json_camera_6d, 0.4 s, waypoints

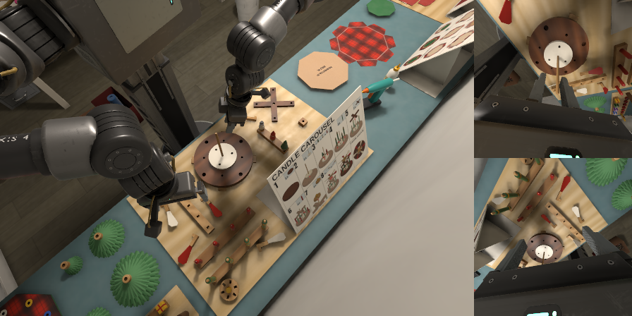R -137 106 587, 7 41 91, -98 20 -1, 110. L -26 -105 766, -22 45 87, 11 89 -43, 28. Base. Camera 877, -7 -41 -91
{"right": {"position": [-0.137, 0.106, 0.587], "rotation": [0.187, 0.889, -0.419, -0.980, 0.199, -0.014], "gripper": 0.110}, "left": {"position": [-0.026, -0.105, 0.766], "rotation": [0.970, -0.002, 0.244, 0.111, 0.895, -0.432], "gripper": 0.028}, "base": [0.000, 0.000, 0.000]}

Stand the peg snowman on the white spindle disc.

{"right": {"position": [-0.137, 0.105, 0.587], "rotation": [0.187, 0.888, -0.419, -0.980, 0.199, -0.015], "gripper": 0.110}, "left": {"position": [0.053, -0.147, 0.838], "rotation": [0.856, -0.249, 0.453, 0.450, 0.790, -0.416], "gripper": 0.034}, "base": [0.000, 0.000, 0.000]}
